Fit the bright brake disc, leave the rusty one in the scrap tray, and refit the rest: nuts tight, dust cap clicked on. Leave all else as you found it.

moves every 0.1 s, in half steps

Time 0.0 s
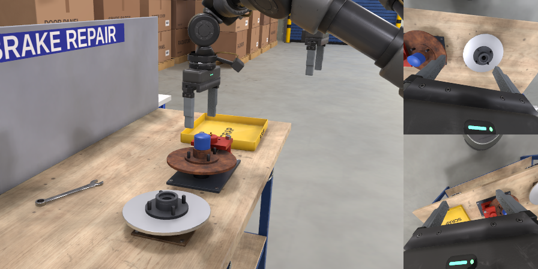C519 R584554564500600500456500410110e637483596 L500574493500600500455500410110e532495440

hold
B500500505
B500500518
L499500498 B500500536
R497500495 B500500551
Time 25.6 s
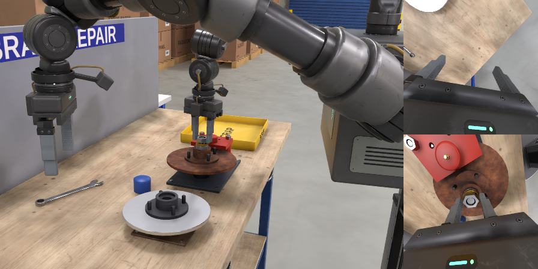C519 R501607553500600500578500438040e534514598 L437574423500600500508500400110e491496393

R500500500500610500500e499506502
R499500502500584500500
R502496501500552500500
R502496499500524500500
hold
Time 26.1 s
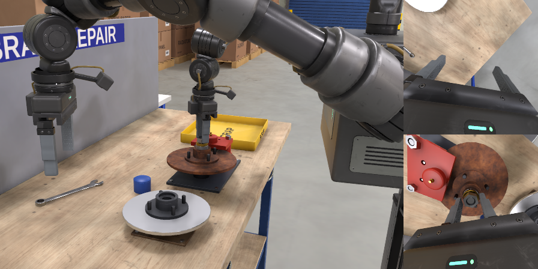C519 R501607553500600500535500406040e534515599 L437574423500600500507500400110e491496393

R500500500
R500500500500500500460
hold
R500500500
hold
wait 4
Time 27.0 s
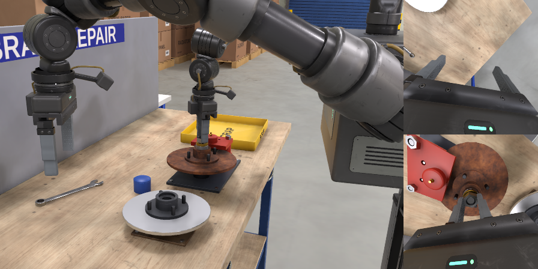C519 R501607553500600500535500406029e534515599 L437574423500600500507500400110e491496393

R500500500500454500500
R500500500500408500500e499494496
R500500500500386500500
R500500500500384500500e501488496
R500500500500384500500
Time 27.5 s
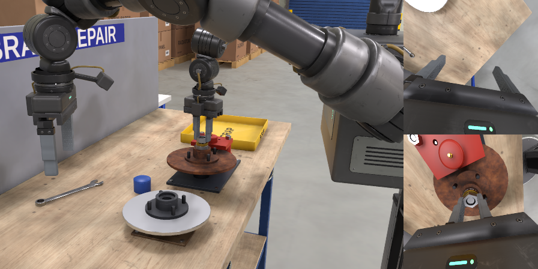C519 R501607553500600500592500462029e534514598 L437574423500600500507500400110e491496393

R500500500500382500500
R500500500500384500500e499490496
R500502500500384500500
R500502500500384500500
R500502500500384500500e500488494
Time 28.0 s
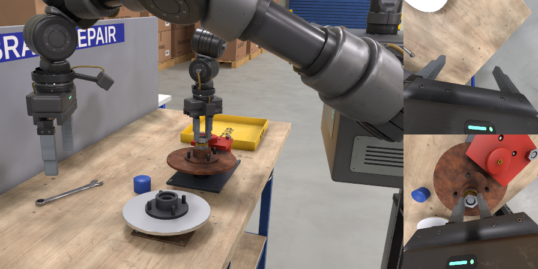C519 R501607553500600500580500560029e534512598 L437574423500600500508500400110e491496393

R500502500500384500500
R500502500500384500500
R502502501500384500500
R502502501500384500500e500488494
R502502501500384500500
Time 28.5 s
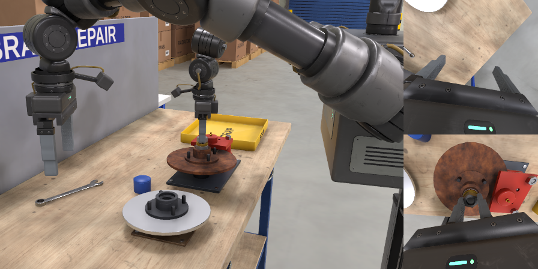C519 R501607553500600500490500600029e534509596 L437574423500600500508500400110e491496393

R502502501500384500500
R502502501500384500500
R502502501500384500500e500488494
R502502501500384500500e500500500
R502502501500384500500
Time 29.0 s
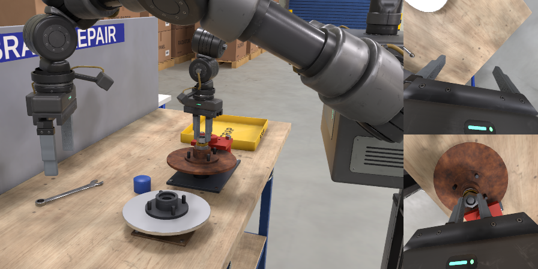C519 R501607553500600500410500543029e534507595 L437574422500600500508500400110e491496393

R500502500500382500500
R500502500500384500500
R500502500500382500500
R500502500500384500500
R500502500500382500500
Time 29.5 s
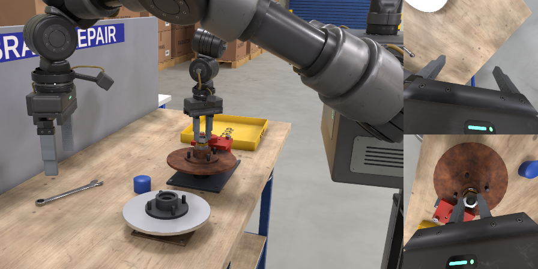C519 R501607553500600500417500444029e534506595 L437574423500600500507500400110e491496393

R500502500500392500511
R500502500500430500500e499492496
R500502500500472500500
hold
hold
hold
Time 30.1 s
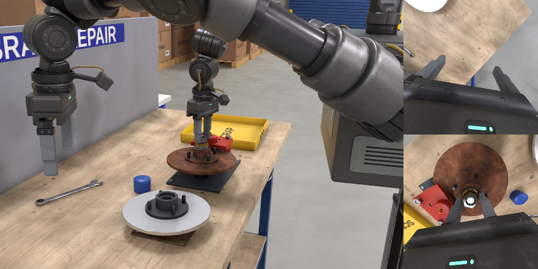C519 R501607553500600500447500415040e534505594 L437574423500600500507500400110e491496393

R502500501500544500500
R500500500500588500500
R500500500500610500500e500510506
R500500500500610500500
R500500500500610500500
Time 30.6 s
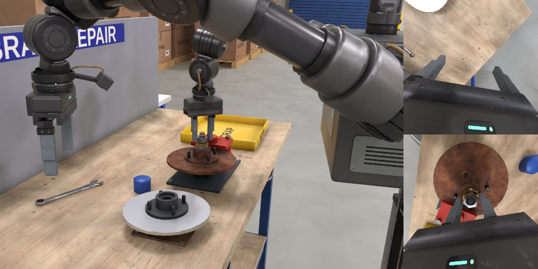C519 R501607553500600500405500469040e534507595 L437574423500600500508500400110e491496393

R500500500500612500500e501508504
R500500500500612500500
R500500500500612500500
R500500500500612500500e501508504
R500500500500612500500
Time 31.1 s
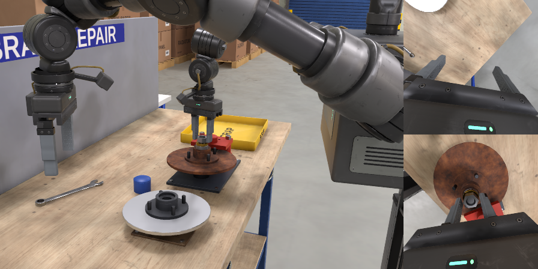C519 R501607553500600500422500562040e534510596 L437574423500600500508500400110e492496393

R500500500500610500500
R502500501500610500500
R502500501502612501500e499508504
R500500500500612500500
R500500500500610500500e499504502
